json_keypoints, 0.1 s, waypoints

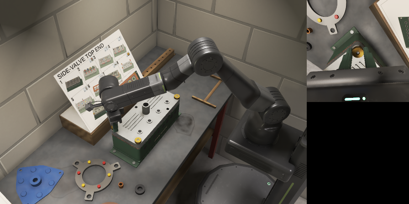R 575 405 156, 0 0 -100, 82 -57 0, 27. Base. Camera -27 996 1149, 39 -58 -71, -82 -57 0
{"arm": {"points": [575.5, 405.4, 275.6, 556.2, 418.4, 155.6, 594.6, 392.0, 155.6]}, "base": [0.0, 0.0, 0.000]}

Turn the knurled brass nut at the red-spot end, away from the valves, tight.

{"arm": {"points": [575.7, 405.8, 274.7, 552.9, 420.8, 154.7, 598.3, 390.4, 154.7]}, "base": [0.2, -0.3, 0.000]}
